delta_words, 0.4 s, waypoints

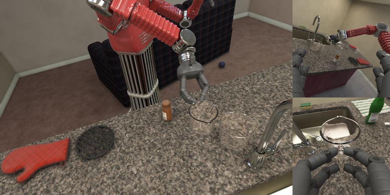R 113 452 487, 6 59 -81, -100 0 -8, 6, tips 18 -12 145, 18 11 145, -18 11 145, -18 -11 145. L 269 272 1117, -31 7 -95, -86 -44 25, 126, tips 18 74 147, 18 -74 147, -18 -74 147, -18 74 147. Camera 1574, -10 64 76, 99 15 0

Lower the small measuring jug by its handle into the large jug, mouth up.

R right 99 down 9 away 23 tipnear 2 ccw 17 tipright 1 close 6t500517491i500475486m500475487r500524487 L right 0 tipaway 0
